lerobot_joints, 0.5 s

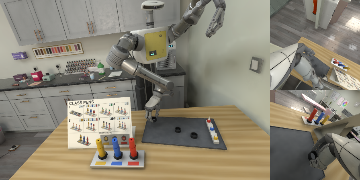R joints 73 53 -105 105 -121 88 -21, 487 -316 53, 0 0 -100, 13 -99 0, 29, tips 15 26 134, 26 71 135, 6 70 136, -11 45 63. L joints 111 2 -31 32 71 -101 81, 693 -203 586, -43 -54 -73, -79 -17 59, 104, tips 9 10 133, 25 -112 135, 6 -113 135, -11 -113 131. Torso joints 894. Base. Camera 1109 -708 593, -83 38 -40, 46 88 -12
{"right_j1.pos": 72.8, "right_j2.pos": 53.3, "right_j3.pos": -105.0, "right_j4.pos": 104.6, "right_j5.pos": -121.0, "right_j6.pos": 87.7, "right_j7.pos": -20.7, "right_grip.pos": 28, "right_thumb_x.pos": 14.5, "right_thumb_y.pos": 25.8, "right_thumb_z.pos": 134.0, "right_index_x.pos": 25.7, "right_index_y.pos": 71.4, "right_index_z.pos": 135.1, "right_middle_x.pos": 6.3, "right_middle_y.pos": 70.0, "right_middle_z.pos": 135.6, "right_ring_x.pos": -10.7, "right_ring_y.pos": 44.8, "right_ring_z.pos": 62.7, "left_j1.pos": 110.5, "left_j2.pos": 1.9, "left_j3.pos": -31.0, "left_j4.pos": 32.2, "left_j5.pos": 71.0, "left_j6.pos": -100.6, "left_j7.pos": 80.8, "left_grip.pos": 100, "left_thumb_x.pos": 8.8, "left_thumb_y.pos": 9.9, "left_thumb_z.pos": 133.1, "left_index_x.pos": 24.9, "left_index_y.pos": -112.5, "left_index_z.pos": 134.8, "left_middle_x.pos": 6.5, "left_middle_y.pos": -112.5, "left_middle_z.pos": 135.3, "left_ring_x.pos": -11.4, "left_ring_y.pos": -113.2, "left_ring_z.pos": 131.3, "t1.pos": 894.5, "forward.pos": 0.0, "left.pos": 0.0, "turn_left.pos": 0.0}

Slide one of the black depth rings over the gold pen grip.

{"right_j1.pos": 76.8, "right_j2.pos": 61.7, "right_j3.pos": -103.9, "right_j4.pos": 94.3, "right_j5.pos": -117.7, "right_j6.pos": 81.3, "right_j7.pos": -39.3, "right_grip.pos": 13, "right_thumb_x.pos": 15.5, "right_thumb_y.pos": 43.3, "right_thumb_z.pos": 130.0, "right_index_x.pos": 24.5, "right_index_y.pos": 63.1, "right_index_z.pos": 133.0, "right_middle_x.pos": 6.1, "right_middle_y.pos": 60.7, "right_middle_z.pos": 132.4, "right_ring_x.pos": -10.6, "right_ring_y.pos": 45.5, "right_ring_z.pos": 60.6, "left_j1.pos": 110.4, "left_j2.pos": 2.0, "left_j3.pos": -31.0, "left_j4.pos": 32.4, "left_j5.pos": 71.0, "left_j6.pos": -100.7, "left_j7.pos": 80.9, "left_grip.pos": 100, "left_thumb_x.pos": 8.8, "left_thumb_y.pos": 9.9, "left_thumb_z.pos": 133.1, "left_index_x.pos": 24.9, "left_index_y.pos": -112.5, "left_index_z.pos": 134.8, "left_middle_x.pos": 6.5, "left_middle_y.pos": -112.5, "left_middle_z.pos": 135.3, "left_ring_x.pos": -11.4, "left_ring_y.pos": -113.2, "left_ring_z.pos": 131.3, "t1.pos": 894.5, "forward.pos": 0.0, "left.pos": 0.0, "turn_left.pos": 0.0}
